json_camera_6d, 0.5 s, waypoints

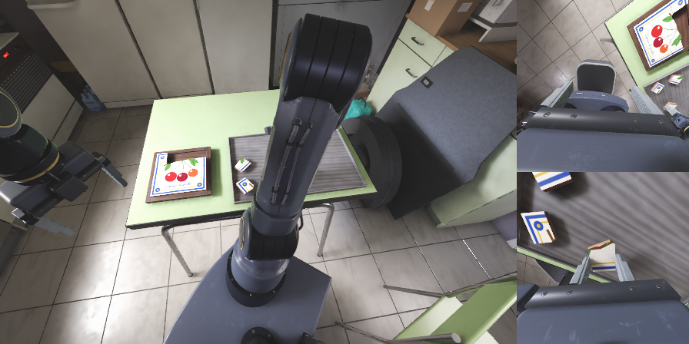R 84 3 751, 0 56 83, 77 -52 35, 45. L -321 62 403, 0 57 82, 49 -72 49, 110. Base. Head -60 55. Camera 685, 0 -57 -82
{"right": {"position": [0.084, 0.003, 0.751], "rotation": [-0.633, -0.639, 0.437, 0.774, -0.524, 0.355], "gripper": 0.045}, "left": {"position": [-0.321, 0.062, 0.403], "rotation": [-0.869, -0.407, 0.281, 0.495, -0.715, 0.494], "gripper": 0.110}, "base": [0.000, 0.000, 0.000], "head": [-1.053, 0.968]}

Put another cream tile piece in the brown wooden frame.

{"right": {"position": [-0.052, -0.029, 0.764], "rotation": [-0.997, -0.061, 0.040, 0.073, -0.822, 0.564], "gripper": 0.035}, "left": {"position": [-0.321, 0.062, 0.403], "rotation": [-0.869, -0.408, 0.280, 0.495, -0.716, 0.492], "gripper": 0.110}, "base": [0.000, 0.000, 0.000], "head": [-1.052, 0.968]}
